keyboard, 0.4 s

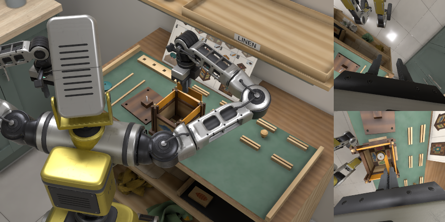R 67 1015 1068, 3 100 4, 61 -5 79, 3. L -400 1024 1042, 0 100 0, -96 0 28, 42. Base. Camera 1235, 0 73 69, 100 0 0

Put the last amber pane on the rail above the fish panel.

R> a61 f5 s49 e2 j4 x3
